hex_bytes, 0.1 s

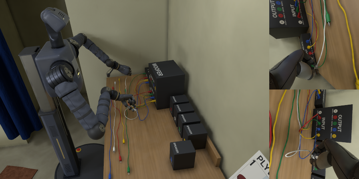R -67 829 1084, 55 70 -46, 65 -1 76, 1, tips 14 35 124, 16 59 126, 7 44 65, -10 42 58, -21 41 53. L -111 842 1621, 38 65 65, -80 -13 59, 1, tips 14 -35 125, 16 -58 126, 7 -45 65, -10 -42 58, -21 -41 53. Base. Camera 915, -4 53 85, 100 7 0

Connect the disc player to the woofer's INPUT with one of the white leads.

8568EB77F75C80476BFF580680D7FD8008008008008008008008008008008008007D27E28108707DC8A3FFC800800800800800800800800800800800800800800800800800800
